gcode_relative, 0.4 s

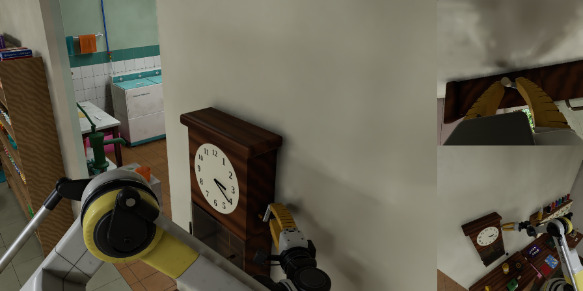R 679 -238 1546, 82 58 2, 2 0 -100, 28. Camera -104 -501 2102, 80 44 -41, 47 -88 -1

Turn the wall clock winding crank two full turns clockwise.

G91 G1 X17.3 Y-9.0 Z-15.9 A0.0 B0.0 C0.0 S23.0
